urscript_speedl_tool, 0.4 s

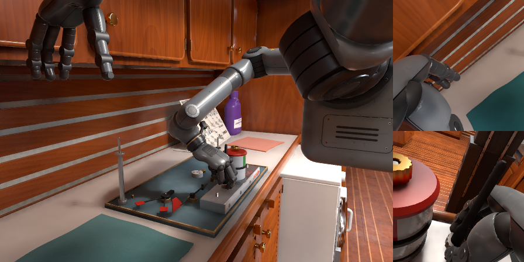R 86 324 818, 23 95 20, 74 -3 -68, 19, tips 17 29 123, 25 65 124, 6 65 124, -13 40 59. L -182 -6 447, 0 100 1, 87 0 -50, 96, tips 17 13 122, 29 -106 123, 6 -107 125, -18 -107 121. Base. Camera 390, 0 20 98, 100 1 0

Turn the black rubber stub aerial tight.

speedl(in_tool([0.001, -0.003, 0.001, -0.50, -0.08, 1.52]), a=5) # right
rq_move(202) # right
set_thumb([-0.001, -0.022, 0.006]) # right
set_index([0.000, 0.011, 0.003]) # right
set_middle([0.000, 0.011, 0.003]) # right
set_ring([0.000, 0.000, 0.000]) # right
speedl(in_tool([0.000, 0.000, 0.000, 0.00, 0.00, 0.00]), a=5) # left
rq_move(0) # left
set_thumb([0.000, 0.000, 0.000]) # left
set_index([0.000, 0.000, 0.000]) # left
set_middle([0.000, 0.000, 0.000]) # left
set_ring([0.000, 0.000, 0.000]) # left
set_base([0.000, 0.000, -0.002])
